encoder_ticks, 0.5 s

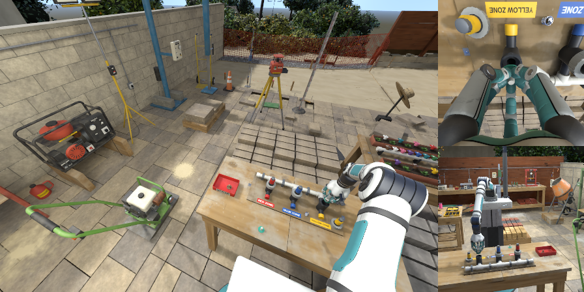R joints 16 64 68 0 48 -52, 695 -186 121, -1 0 -100, 82 58 0, 7, tips 0 -11 146, 11 -4 146, 7 9 145, -7 9 146, -11 -3 145. Torso joints 893. Base. Camera 21 217 982, 67 28 -69, 39 -92 0
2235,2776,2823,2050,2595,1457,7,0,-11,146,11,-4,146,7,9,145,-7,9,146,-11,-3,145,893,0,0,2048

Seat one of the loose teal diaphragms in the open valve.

2235,2789,2820,2050,2584,1458,0,0,-1,140,-6,2,135,-1,-3,137,3,-4,136,4,1,136,893,0,0,2048
